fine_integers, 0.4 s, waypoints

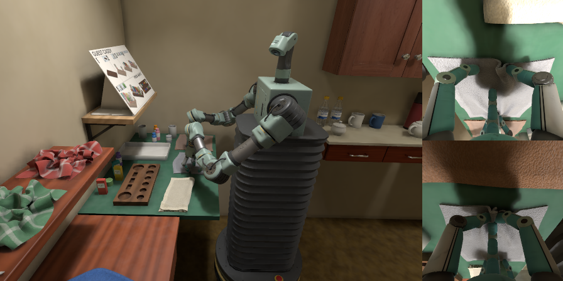R 431 -229 814, 0 13 -99, -87 48 6, 5, tips 0 -11 143, 8 6 143, -9 5 143. L 418 -48 823, 1 -12 -99, 86 51 -5, 56, tips 0 36 146, 31 -18 147, -31 -18 147. Base. Camera 350 1054 1511, -2 -90 -43, -100 0 4
43106,-22925,81428,-15535,26504,1652,520,0,-1086,14328,827,620,14279,-915,537,14284,41812,-4802,82286,15217,26676,-1501,5570,0,3606,14634,3135,-1755,14690,-3080,-1777,14703,0,0,0

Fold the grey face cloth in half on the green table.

43118,-23249,81032,-15392,26599,1658,420,0,414,13439,-1194,-663,12719,1054,-634,12806,41812,-5002,81486,15415,26697,-1566,5580,0,3595,14668,3144,-1760,14639,-3151,-1846,14650,-5,-34,-1
